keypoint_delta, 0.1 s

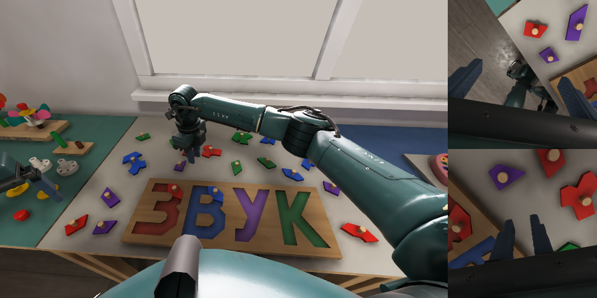R -101 418 404, 0 100 0, 44 0 90, 24. L -398 319 155, 0 100 -1, 77 0 64, 110. Base. Camera 489, 0 69 73, 100 0 0

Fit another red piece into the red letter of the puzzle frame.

R529502554486500512514500491 L500500500 B500500500
